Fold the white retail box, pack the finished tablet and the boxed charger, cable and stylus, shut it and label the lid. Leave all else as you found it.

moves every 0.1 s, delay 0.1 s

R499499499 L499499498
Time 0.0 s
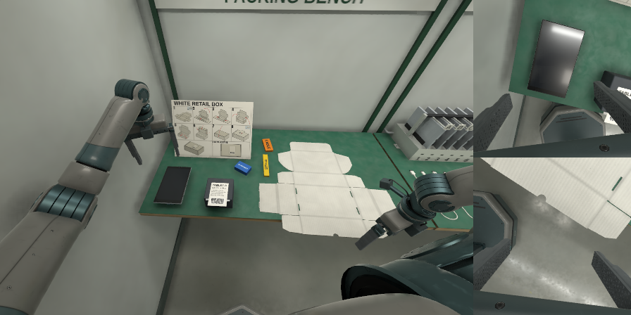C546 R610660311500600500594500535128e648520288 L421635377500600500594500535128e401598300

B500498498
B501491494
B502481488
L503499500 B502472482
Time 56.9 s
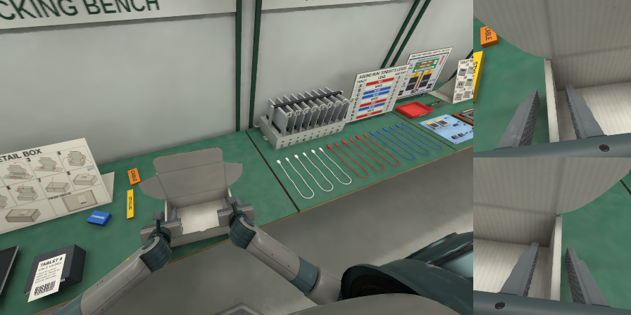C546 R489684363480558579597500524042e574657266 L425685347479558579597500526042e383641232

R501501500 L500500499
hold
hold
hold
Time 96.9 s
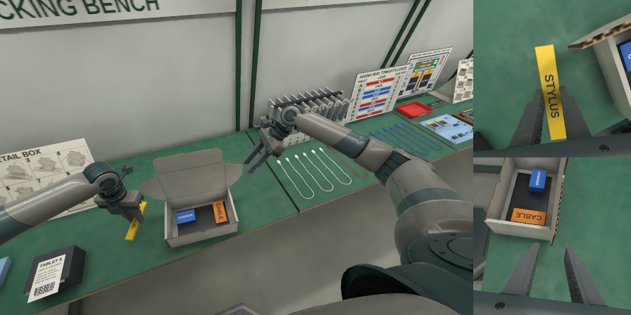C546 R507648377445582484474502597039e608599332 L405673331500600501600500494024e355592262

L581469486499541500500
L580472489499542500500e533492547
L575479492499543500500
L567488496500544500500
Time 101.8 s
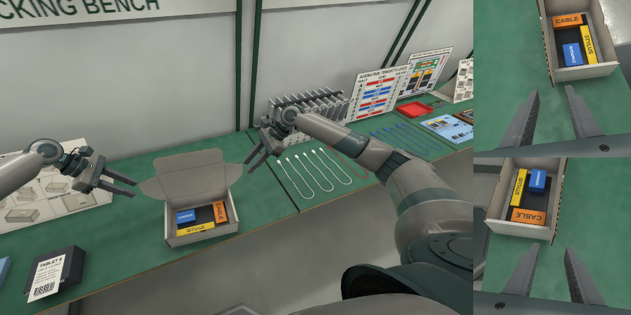C546 R505648376445582483474502597039e606600333 L405648349556582513526497404040e350585258

R472513492 L529513506e513507519
R481508494 L520508504
R490504495500500500480 L511504501500500500480
hold
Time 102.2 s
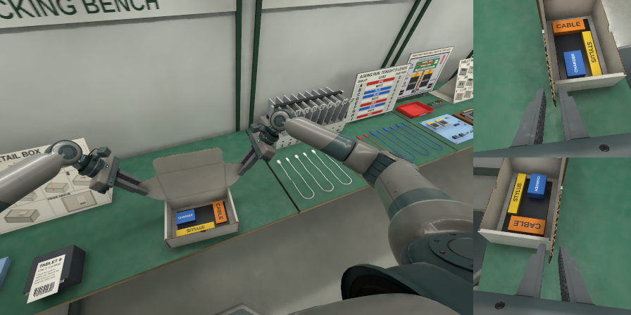C546 R497652374445582482473504596006e601603333 L414652351556582512526496404006e353586261

R499499497500503500500 L502499498500498500500
R499500492501514499500 L504500493501486501500
R500500486503527499500 L506500487502473501500
R500500480504536500500 L509500482503463502500
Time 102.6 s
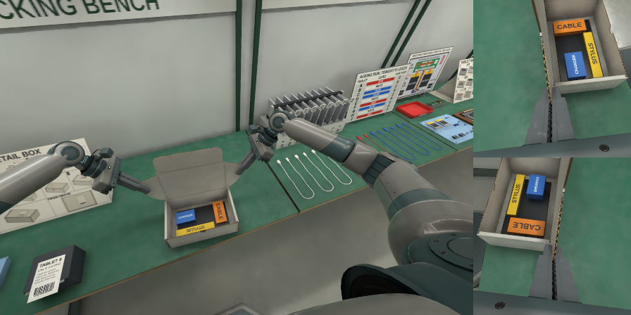C546 R497652373445582484477504597002e602603333 L414652351555582514530496405002e352586260

R498500477504540500500e522520469 L512500480503461501500e484505461
R497501478503540500500e509529471 L514501482503461500500e493519467
R494501480503541501500e496536474 L515501484503460500500e505538472
R492501481503541501500e485540478 L517502486503459500500e516554478
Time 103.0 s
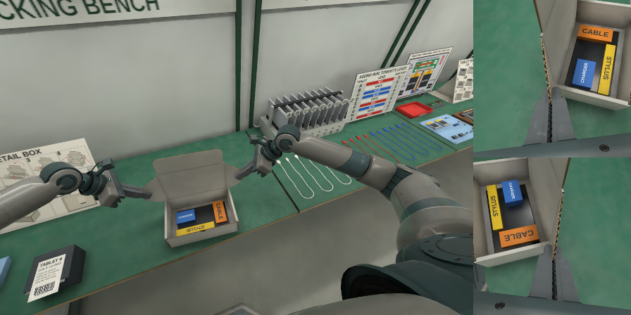C546 R497652367444582515524499597002e612610322 L417652346540582541570501429002e346591245

R490502481503543502500e469548480 L519502487503457499500e526560488
R488502482502545502500 L520503489503455498500e535561501
R485502483502547503500 L521503492504453498500
R484502485502548504500 L522503495504453497500
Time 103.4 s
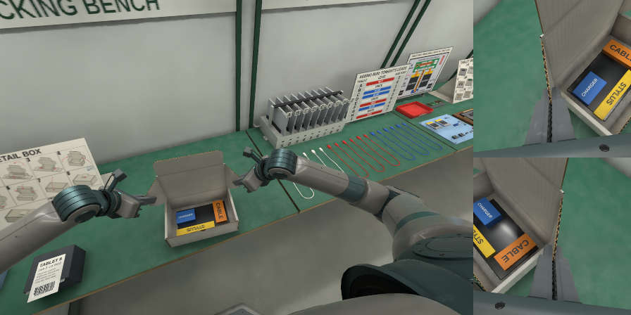C546 R495653362454580540562497578002e605622316 L422652342518580557593504465002e352605242

R482502488502548505500 L522503498505453497500
R483503489503546506500 L521503498506455496500
R489507487510533507500 L517507495513467498500e552544508
R496511485518519508500 L512511489520482501500e528533480
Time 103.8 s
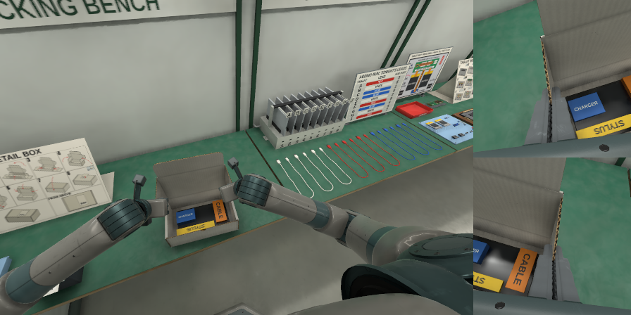C546 R489653357481575563595499530002e575643306 L429653341484576563597501523002e376628252

R503515483524507508500 L507516484526494504500e509525457
R505517482527502507500 L505518483528499506500e501522447
R506518485528499506500 L503519484528501507500e501519447
R505519486528498505500e532503465 L502520485528502508500e502516450
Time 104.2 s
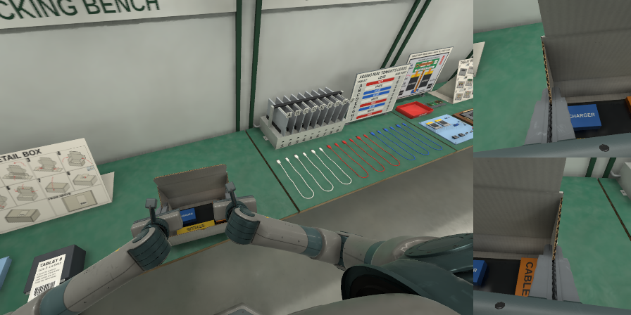C546 R489658353482553582598503520002e584648291 L432658337474554580595497532002e378636237

R505520489528497504500e528500471 L501521486527503509500e504514456
R505520489526497504500 L501522487525503509500e505511463
R503515492519498502500 L501516489518503507500
R502508494
